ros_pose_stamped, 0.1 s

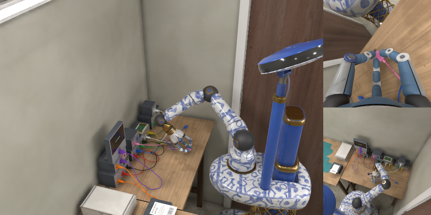R 370 -103 890, -65 -4 -76, 76 5 -65, 13, tips 0 -12 144, 15 7 146, -14 6 146. Base. Camera 140 1453 2189, 20 -82 -54, -98 -21 -4
pose: {position: {x: 0.3704, y: -0.1032, z: 0.8902}, orientation: {x: -0.641, y: -0.685, z: 0.251, w: 0.237}}
gripper: {position: 0.0128}
thumb: {thumb_x: 0.0000, thumb_y: -0.0125, thumb_z: 0.1444}
index: {index_x: 0.0146, index_y: 0.0066, index_z: 0.1457}
middle: {middle_x: -0.0136, middle_y: 0.0056, middle_z: 0.1457}
base: {forward: 0.0000, left: 0.0000, turn_left: 0.000}

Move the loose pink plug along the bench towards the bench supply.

pose: {position: {x: 0.3720, y: -0.0844, z: 0.8931}, orientation: {x: -0.677, y: -0.657, z: 0.229, w: 0.239}}
gripper: {position: 0.0004}
thumb: {thumb_x: 0.0000, thumb_y: -0.0125, thumb_z: 0.1445}
index: {index_x: 0.0090, index_y: 0.0056, index_z: 0.1437}
middle: {middle_x: -0.0083, middle_y: 0.0044, middle_z: 0.1437}
